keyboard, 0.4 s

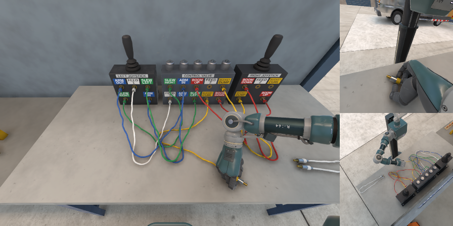R 246 526 149, 37 88 -28, -62 1 -79, 10, tips 18 29 106, 18 64 108, 7 44 73, -10 40 66, -21 39 59. Base. Head 0 47. Camera 524, 0 73 68, 100 0 0

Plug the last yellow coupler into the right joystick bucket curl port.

> r1 x7 thumb 0 1 0 index 0 -3 0
